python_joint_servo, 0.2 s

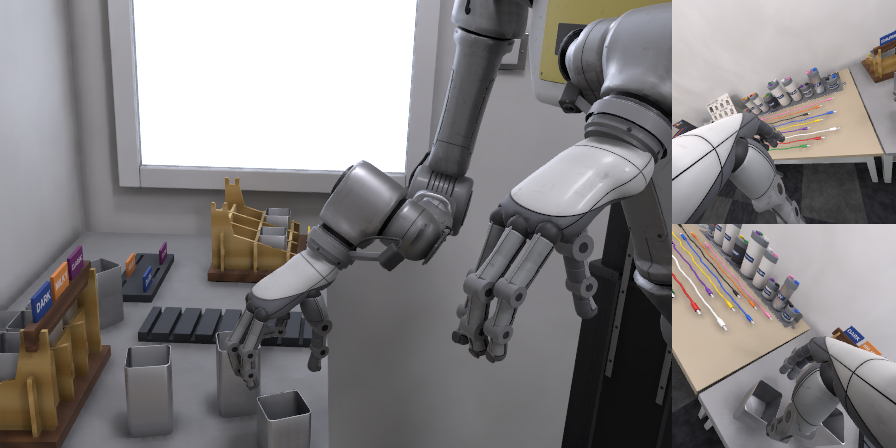R joints 2 12 -40 111 -19 -82 52, 493 -123 122, -1 -1 -100, 99 -17 0, 67, tips 12 9 134, 25 93 136, 7 93 136, -11 43 71. L joints 7 -2 -17 144 -12 -115 11, 445 200 322, 0 0 -100, -100 0 0, 104, tips 9 10 133, 25 -112 135, 6 -113 135, -11 -113 131. Torso joints 873. Base. Camera 852 540 560, -51 -80 -31, -85 53 4
right.servo_j([0.038, 0.205, -0.707, 1.936, -0.330, -1.432, 0.908])
right.gripper.move(0.067)
right.move_thumb(0.012, 0.009, 0.134)
right.move_index(0.025, 0.093, 0.136)
right.move_middle(0.007, 0.093, 0.136)
right.move_ring(-0.011, 0.043, 0.071)
left.servo_j([0.129, -0.031, -0.297, 2.512, -0.215, -2.012, 0.184])
left.gripper.move(0.104)
left.move_thumb(0.009, 0.010, 0.133)
left.move_index(0.025, -0.112, 0.135)
left.move_middle(0.006, -0.113, 0.135)
left.move_ring(-0.011, -0.113, 0.131)
torso.move(0.873)
base.move(0.000, 0.000, 0.000)

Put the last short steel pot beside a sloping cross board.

right.servo_j([0.035, 0.202, -0.712, 1.897, -0.336, -1.392, 0.928])
left.servo_j([0.127, -0.032, -0.297, 2.512, -0.215, -2.009, 0.184])
torso.move(0.874)
